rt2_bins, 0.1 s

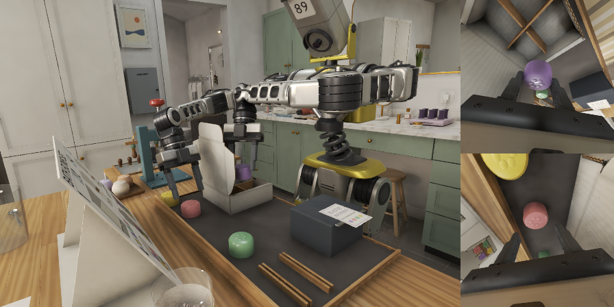R 580 -59 82, -3 37 -93, -100 -8 1, 68. L 435 1 134, 29 22 -93, -58 81 1, 53. Base. Camera 862 592 363, -53 -81 -25, -82 56 -6

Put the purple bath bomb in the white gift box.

0 128 128 128 128 128 128 97 128 122 124 128 127 136 147 128 128 128
